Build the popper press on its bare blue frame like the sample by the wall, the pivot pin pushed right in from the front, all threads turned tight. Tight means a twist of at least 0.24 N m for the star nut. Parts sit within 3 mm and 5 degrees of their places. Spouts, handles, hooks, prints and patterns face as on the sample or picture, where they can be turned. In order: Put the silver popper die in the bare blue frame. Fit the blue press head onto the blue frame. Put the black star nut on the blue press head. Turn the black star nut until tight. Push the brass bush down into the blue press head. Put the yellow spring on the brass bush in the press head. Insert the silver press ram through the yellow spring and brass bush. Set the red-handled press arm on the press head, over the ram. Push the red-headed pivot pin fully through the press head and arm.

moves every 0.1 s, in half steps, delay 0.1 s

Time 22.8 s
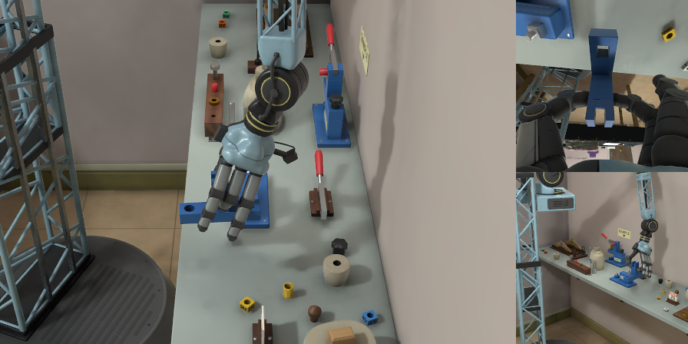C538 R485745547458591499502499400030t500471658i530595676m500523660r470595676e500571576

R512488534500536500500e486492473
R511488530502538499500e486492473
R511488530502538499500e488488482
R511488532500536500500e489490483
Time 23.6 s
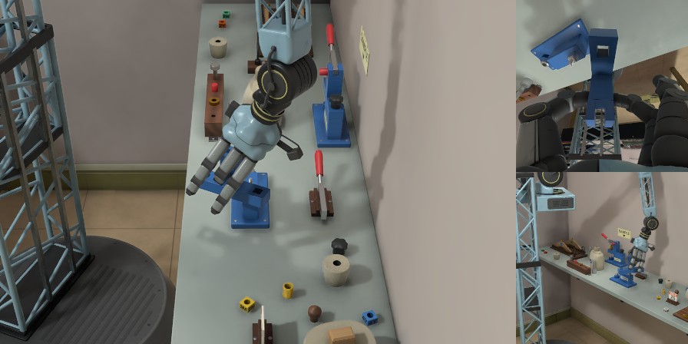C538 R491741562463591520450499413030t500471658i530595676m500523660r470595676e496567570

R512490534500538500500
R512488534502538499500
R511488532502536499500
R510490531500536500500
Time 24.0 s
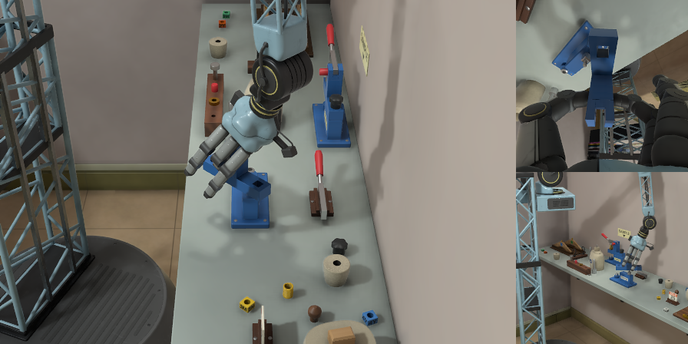C538 R493739569470591530428500430030t500471658i530595676m500523660r470595677e494564567

R512492534500536500500
R511492535500536500500
R509492534502536499500
R511492532502538499500
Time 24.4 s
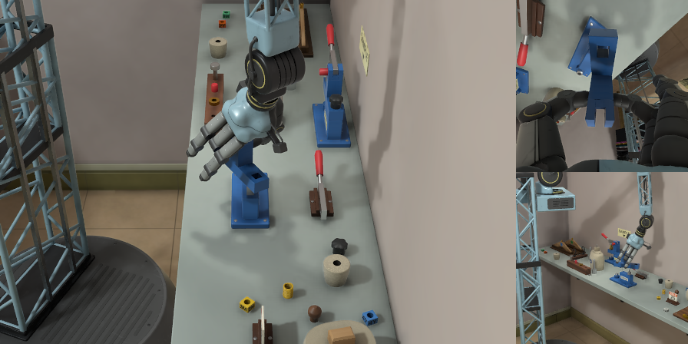C538 R495738576478591536414499449030t500471658i530595676m500523660r470595677e492562564

R509494534500538500500
R511496535500536500500
R511498535500536500500
R511502532499536498500
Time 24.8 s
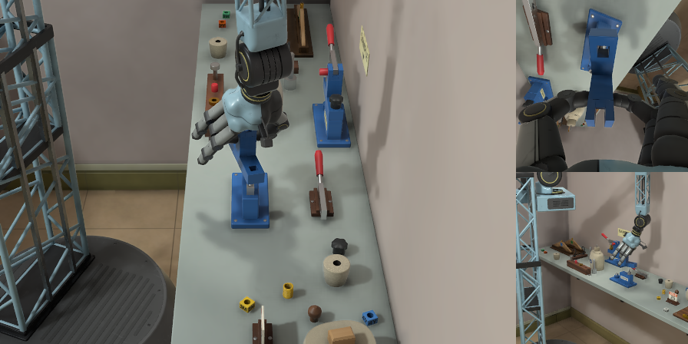C538 R498737584490591541403499477030t500471658i530595676m500523660r470595677e488561560

R506510526499528498500
R504514520502520499500
R503510510502512499500
hold
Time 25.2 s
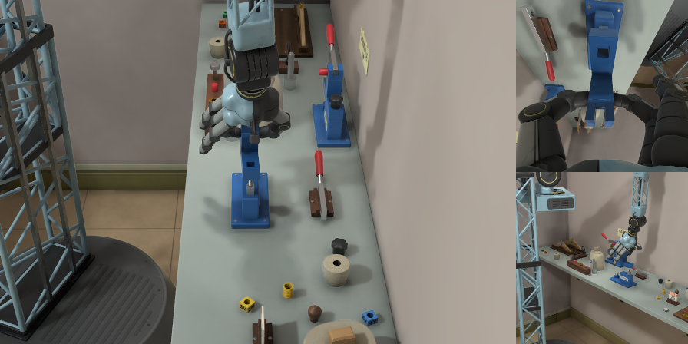C538 R500740590499591542400500498030t500471658i530595676m500523660r470595677e485563553

hold
hold
R500504497502500499500
R499510493
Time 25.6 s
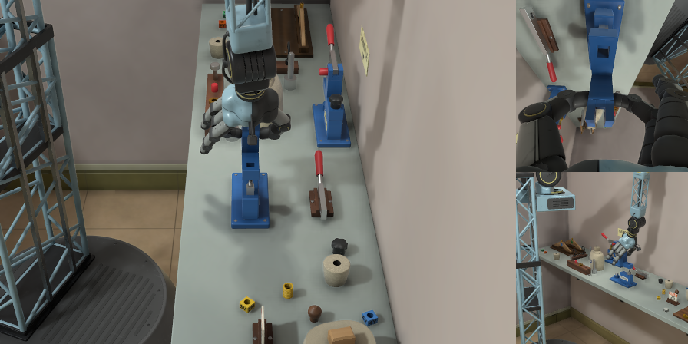C538 R500740590500591542400500500030t500471658i530595676m500523660r470595677e484564551

R499516493502500499500
R500516497
R498516501
R500514500
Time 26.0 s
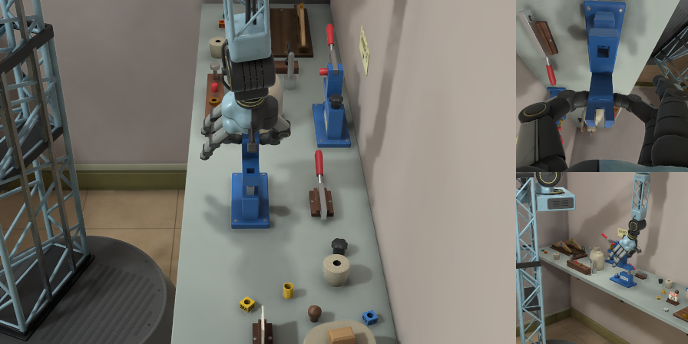C538 R500744589501590543400501501030t500471658i530595676m500523660r470595677e484568549

R500508500
hold
R499498498
hold
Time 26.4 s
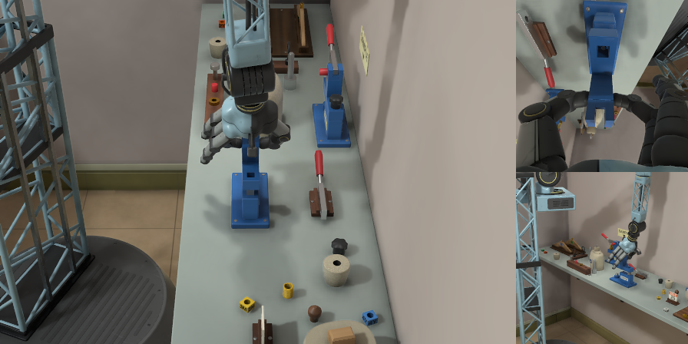C538 R500746590501590543400501500030t500471658i530595676m500523660r470595677e484570548

hold
hold
R500500500
R500504500
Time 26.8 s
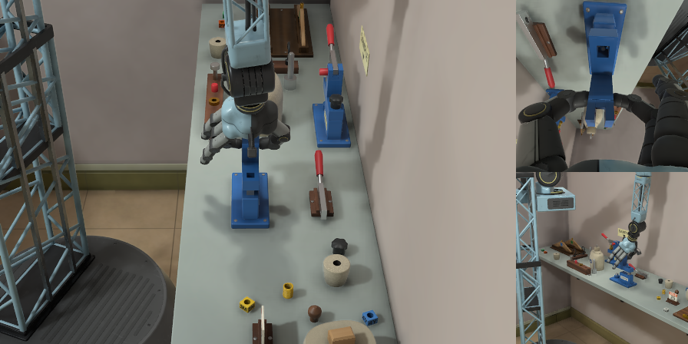C538 R500746589501590543400501501030t500471658i530595676m500523660r470595677e484570548

R500508500
R500508500
R500508500
R499508498
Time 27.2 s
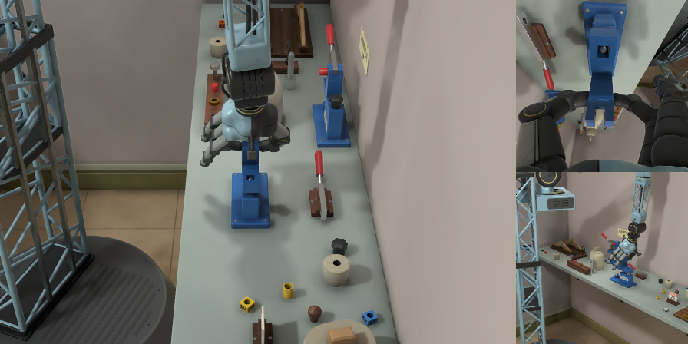C538 R500748589501590543400501501030t500471658i530595676m500523660r470595677e484572548

R499508498
R502508499
R502508499
R500508500
